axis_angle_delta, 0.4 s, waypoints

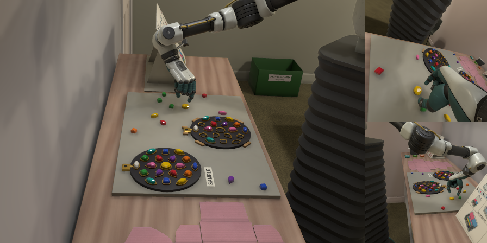R 265 -556 859, 0 0 -100, -1 100 0, 23, tips 15 21 125, 15 73 126, 7 43 74, -9 40 66, -21 39 59. Base. Camera 1304 328 1510, -67 -57 -49, -67 74 6

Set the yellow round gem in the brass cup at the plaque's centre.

position: -0.5 0.7 -3.0; gripper: 2.3; thumb: 0.0 0.0 0.0; index: 0.0 0.0 0.0; middle: 0.0 0.0 0.0; ring: 0.0 -0.1 -0.1; little: 0.0 0.0 0.0
base: 0.0 0.0 0.0
